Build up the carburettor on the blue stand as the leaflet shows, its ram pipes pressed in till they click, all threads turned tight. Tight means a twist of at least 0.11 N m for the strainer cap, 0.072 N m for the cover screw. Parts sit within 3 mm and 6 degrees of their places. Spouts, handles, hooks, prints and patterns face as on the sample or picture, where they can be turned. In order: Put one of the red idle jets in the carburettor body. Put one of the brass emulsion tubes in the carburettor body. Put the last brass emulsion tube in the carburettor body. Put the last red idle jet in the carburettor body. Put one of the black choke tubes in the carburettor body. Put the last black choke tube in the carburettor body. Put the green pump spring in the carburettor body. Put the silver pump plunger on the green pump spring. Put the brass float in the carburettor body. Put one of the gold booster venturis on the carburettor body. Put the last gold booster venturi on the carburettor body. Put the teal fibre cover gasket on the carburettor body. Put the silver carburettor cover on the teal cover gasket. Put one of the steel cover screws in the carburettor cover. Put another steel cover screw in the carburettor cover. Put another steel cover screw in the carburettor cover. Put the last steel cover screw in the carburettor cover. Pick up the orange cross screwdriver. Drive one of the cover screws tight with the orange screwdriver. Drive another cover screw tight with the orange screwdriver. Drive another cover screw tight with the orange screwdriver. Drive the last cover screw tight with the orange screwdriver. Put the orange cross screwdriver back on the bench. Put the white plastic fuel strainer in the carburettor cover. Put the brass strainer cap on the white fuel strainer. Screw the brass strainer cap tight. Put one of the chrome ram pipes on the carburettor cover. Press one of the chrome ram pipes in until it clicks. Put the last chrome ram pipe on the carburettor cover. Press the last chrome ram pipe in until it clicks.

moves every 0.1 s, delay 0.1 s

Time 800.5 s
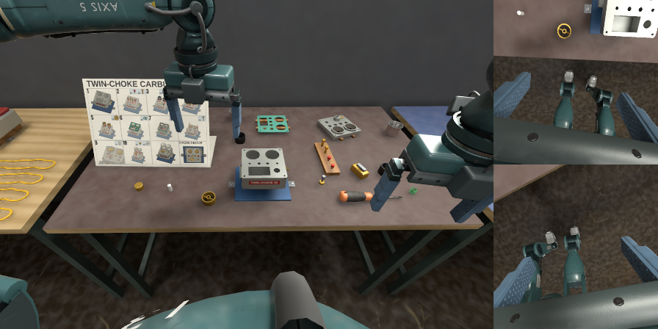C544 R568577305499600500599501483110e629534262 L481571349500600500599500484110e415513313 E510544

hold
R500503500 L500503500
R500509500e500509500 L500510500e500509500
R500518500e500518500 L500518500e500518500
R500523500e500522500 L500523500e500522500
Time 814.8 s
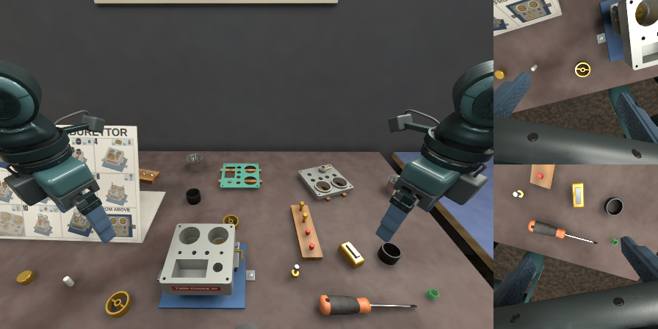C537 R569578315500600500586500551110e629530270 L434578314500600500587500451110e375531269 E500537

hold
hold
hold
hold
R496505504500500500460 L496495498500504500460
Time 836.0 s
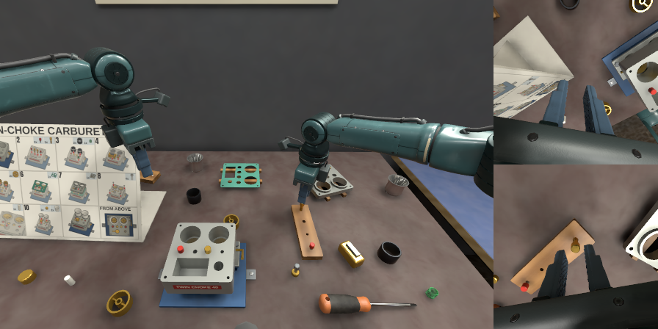C537 R541617365500600500549500587023e589545309 L443581352500600500565500424022e395529295 E500537

R500512500
R500508500
hold
R500501500
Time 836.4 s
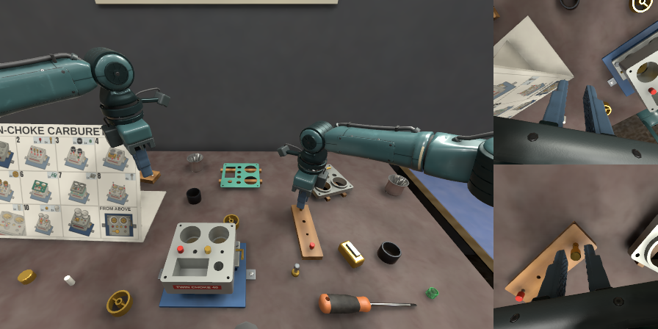C537 R541621365501600500549500587023e589547309 L443581352500600500565500424022e395529295 E500537

R500500500500499501486
hold
R500500500500500500500
R500500500
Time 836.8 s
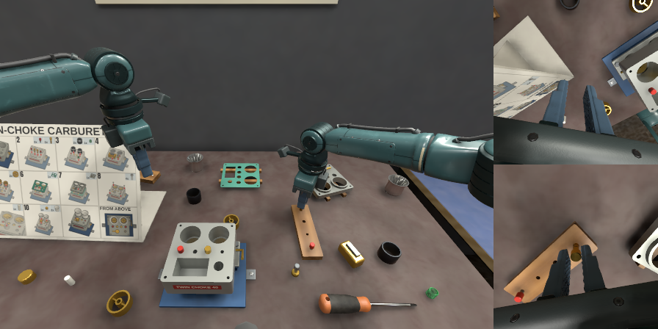C537 R541621365500600500549500587012e589547309 L443581352500600500565500424022e395529295 E500537

hold
hold
R500493500
R500486500
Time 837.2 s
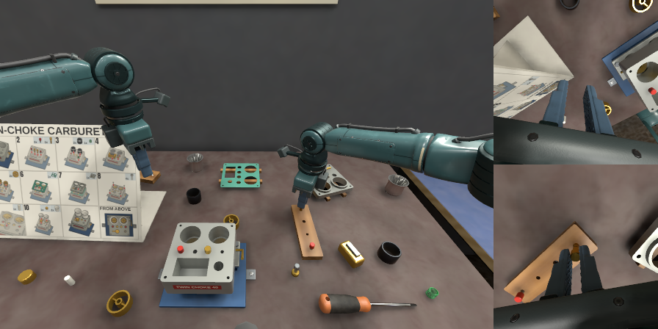C537 R541620364500600500549500587012e589546309 L443581352500600500565500424022e395529295 E500537

R496477497e502486500
R490471493e501482500 Le500500500
R479467484e499481500
R467466475e495481501
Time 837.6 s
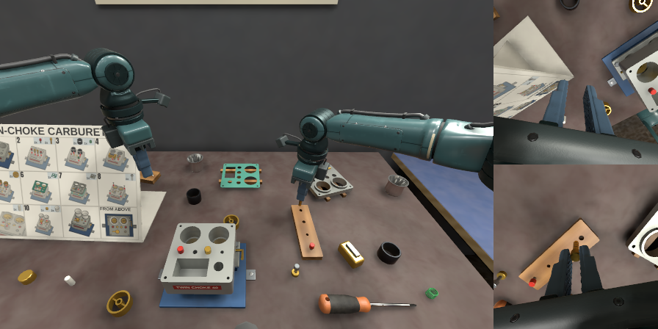C537 R536608361500600500549500587012e590539309 L443581352500600500565500424022e395529295 E500537

R459469471e489482503
R456472468e485484504
R455475467e480484505
R454477467
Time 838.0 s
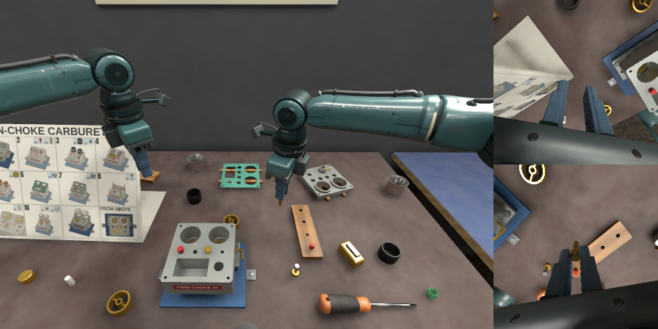C537 R518595347500600501549499587012e583532311 L443581352500600500565500424022e395529295 E500537

R453478467499501500500
R453480468
R451484466
R451489466e462488502
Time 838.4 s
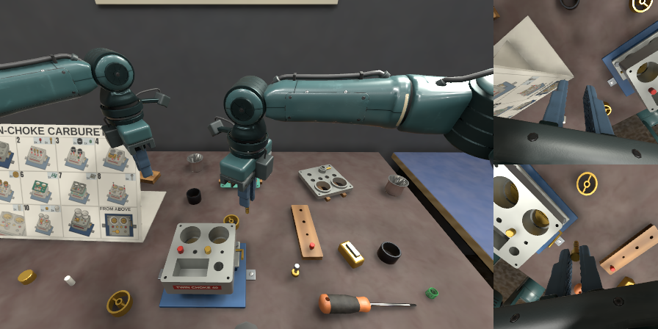C537 R497587332501600500550499587012e569527313 L443581352500600500565500424022e395529295 E500537

R452498466
R456507469
R467517477
R480522486
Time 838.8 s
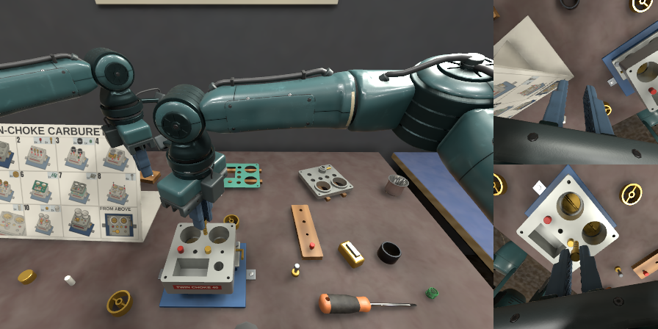C537 R478589319501600500550499587012e553526313 L443581352500600500565500424022e395529295 E500537

R491518494
R498512498
R500506500
hold
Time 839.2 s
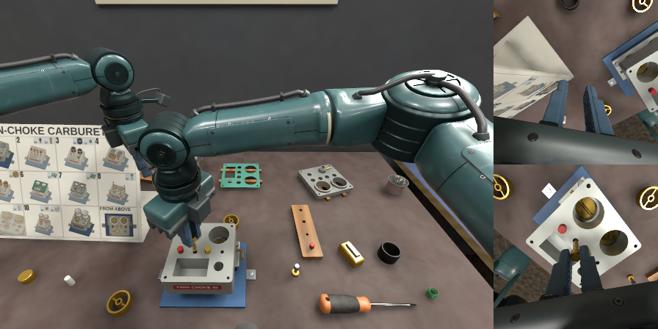C537 R476595317500600500550500587012e550529314 L443581352500600500565500424022e395529295 E500537

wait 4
R500499501
hold
hold
hold
R500501500
R500502500
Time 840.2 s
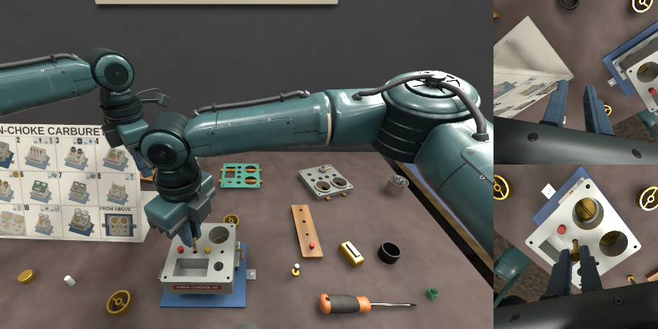C537 R476595318500600500550500587012e550529314 L443581352500600500565500424022e395529295 E500537

R500504499
R500505499
R500505500
R500505500
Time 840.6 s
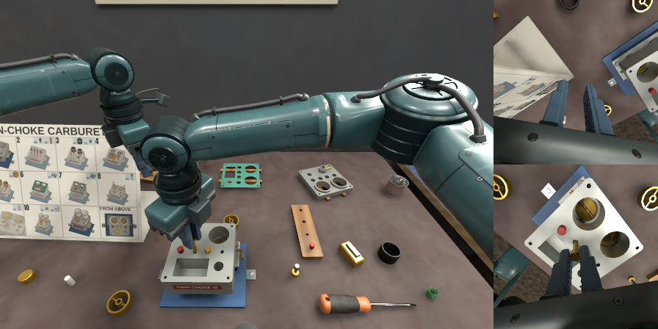C537 R476597317500600500550500587012e550531314 L443581352500600500565500424022e395529295 E500537

R500505500
R500505500
R500505500
R500505500
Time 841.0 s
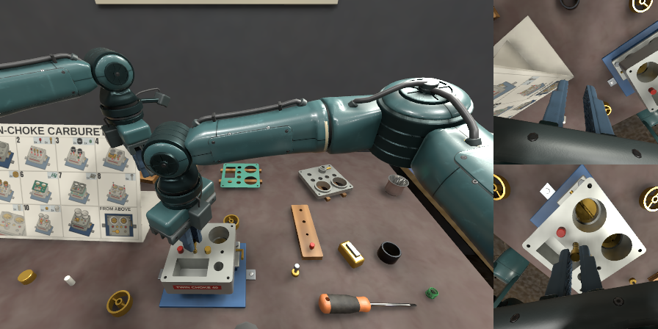C537 R476599317500600500550500587012e550532314 L443581352500600500565500424022e395529295 E500537

R500505500
R500505500
R500505500e499500500
R500505500e499500500
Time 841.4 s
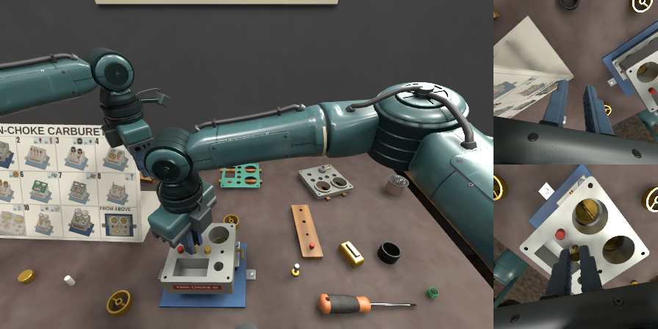C537 R476601317500600500550500587012e550533314 L443581352500600500565500424022e395529295 E500537

R500505500e500501500
R500505500
R500504500
R500504500
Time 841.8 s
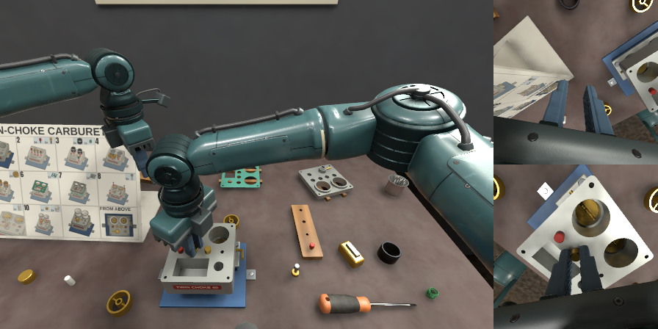C537 R476603317500600500550500587012e549533314 L443581352500600500565500424022e395529295 E500537

R500503500
hold
hold
R500501500500500500507
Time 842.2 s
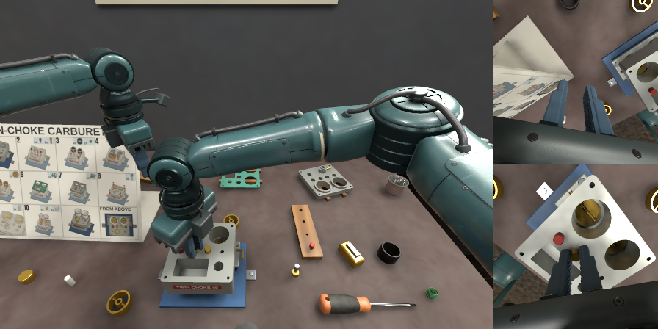C537 R476604317500600500550500587012e549534314 L443581352500600500565500424022e395529295 E500537

hold
hold
hold
R500496500
R500490500
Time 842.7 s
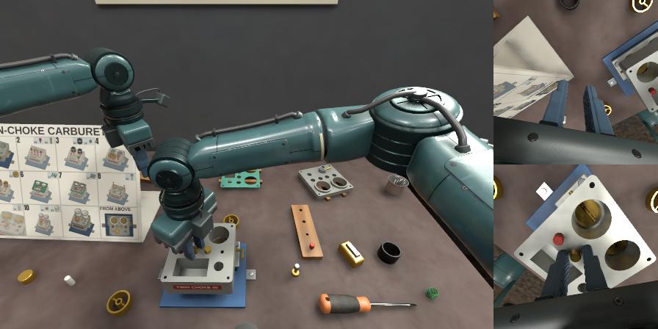C537 R476604317500600500550500587019e549534314 L443581352500600500565500424022e395529295 E500537

R504483501
R511478501
R525479503
R542484505e543487498
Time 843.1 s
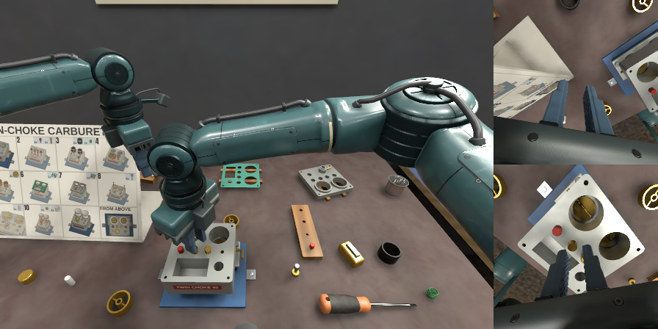C537 R479596318500600500550500587019e556529314 L443581352500600500565500424022e395529295 E500537

R555492507500500500488e553492496 L505502499
R561500507e559498492 L512504498
R562506506e559501487 L526509496
R562509507e557505483 L541516493
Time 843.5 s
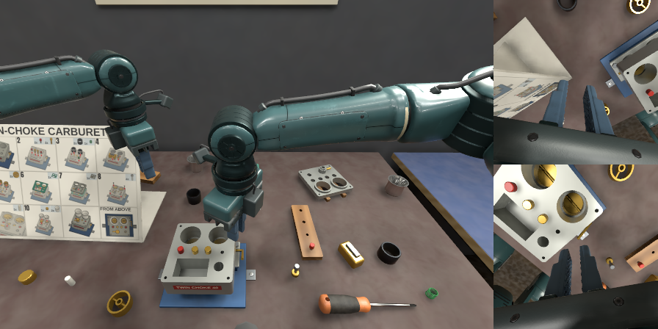C537 R504594321500600501550500587004e581527310 L447583352500600500565500424022e397529297 E500537

R562512507e555508479 L552519490
R562516507e553511475 L557521488
R561517507e548511472 L559522489
R560518506e544511469 L559522489
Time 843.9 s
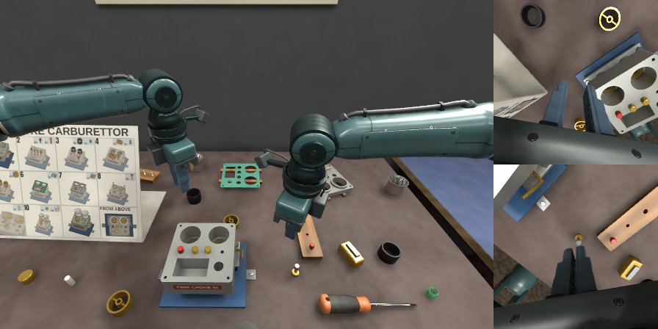C537 R531600324500600500550500587004e604532300 L470591347499600500565501424022e411531306 E500537

R560521506e540512467 L559521488
R558522507e533512468 L558521489
R558520508e531511466 L558521489
R559518508e526509467 L558521488
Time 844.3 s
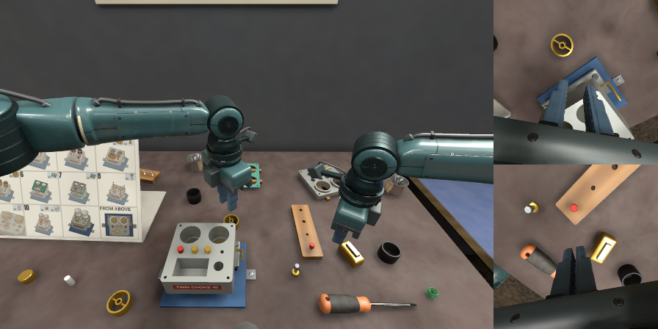C537 R558609327500600500549500587004e621537285 L497601343500600500565500424022e432536313 E500537

R558517507 L558521489
R557516507 L558522489
R548513506 L557521489
R532508504 L555520490
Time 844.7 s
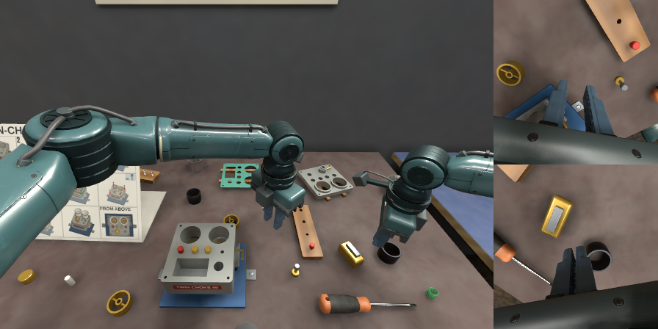C537 R583616330500600499550501587004e628541272 L523611338499600500565500424022e456543314 E500537

R517504503 L546517491e548511489
R506501501 L531512494
L516506498
L506502500
